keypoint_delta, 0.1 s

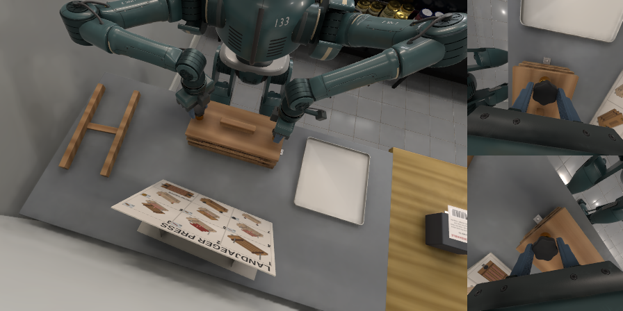R -78 693 424, 0 100 0, 69 0 72, 45. L 187 692 347, 0 100 0, -35 0 -94, 45. Base. Camera 835, 5 93 36, 100 -6 0

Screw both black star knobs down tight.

R500500500490500526509500474 L500500500481500520519500480
